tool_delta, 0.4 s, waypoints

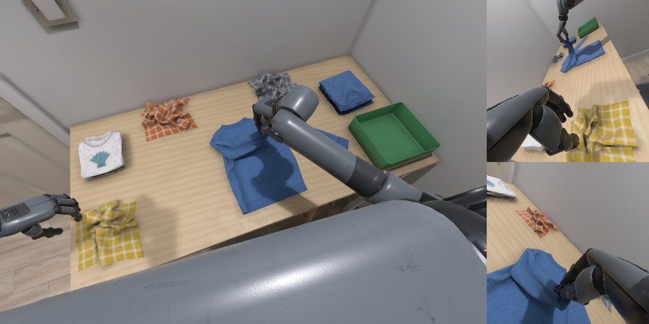R 61 592 435, 0 100 0, -53 0 85, 0, tips 15 39 124, 24 53 126, 6 53 126, -13 48 121. L -454 578 122, 1 100 0, -64 0 -77, 32, tips 17 -23 124, 26 -71 125, 6 -71 125, -15 -71 121. Base. Camera 740, 0 89 46, 100 0 0

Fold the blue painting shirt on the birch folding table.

R470494526500500501501t506531486i499481492m500490495r500501500 L500500500t500501500i500500500m500500500r500500500
